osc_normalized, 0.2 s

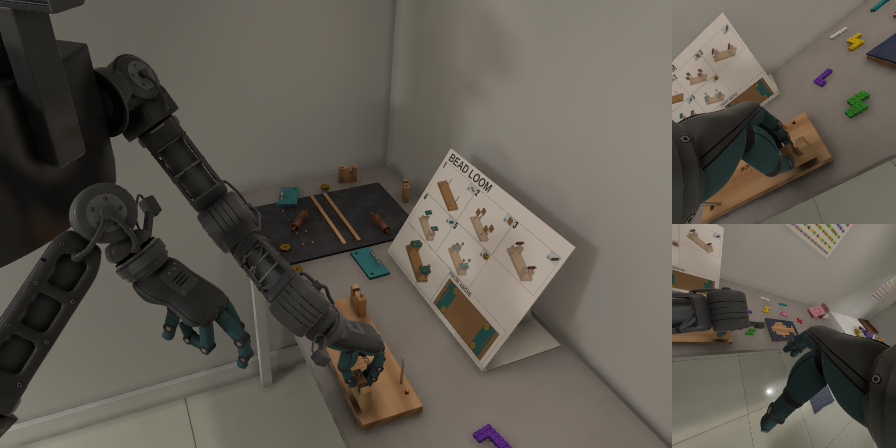R 433 -155 298, 0 0 -100, 100 0 0, 96, tips 15 -12 123, 24 105 124, 6 106 125, -10 40 66. L 594 46 74, -1 -1 -100, -73 -69 1, 12, tips 15 -32 125, 24 -58 125, 6 -60 125, -10 -43 55. Base. Camera 783 -612 866, -28 78 -56, 94 34 0

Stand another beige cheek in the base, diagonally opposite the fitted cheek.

[0.000, 0.000, 0.000, 0.000, 0.000, 0.000, -1.00, 0.000, 0.000, 0.000, 0.000, 0.000, 0.000, 0.000, 0.000, 0.000, 0.000, 0.000, 0.000, 0.000, 0.000, -0.047, 0.000, 0.000, 0.000, 1.00, 0.000, 0.000, 0.000, 0.000, 0.000, 0.000, 0.000, 0.000, 0.000, 0.000, 0.000, 0.000, 0.000, 0.000, 0.000]
